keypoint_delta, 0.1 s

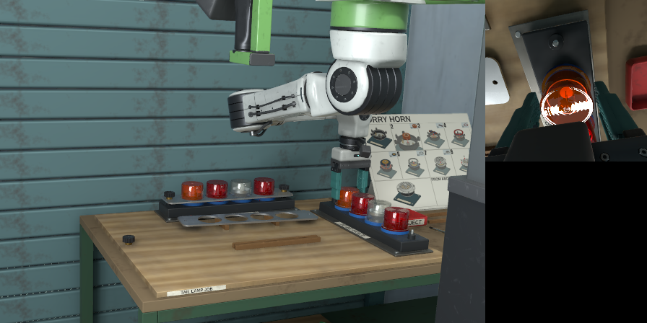R 302 428 1761, 0 100 0, 91 0 41, 68. Base. Camera 511, 1 20 98, 100 -5 0

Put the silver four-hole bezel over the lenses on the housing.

R500493500 B500500500
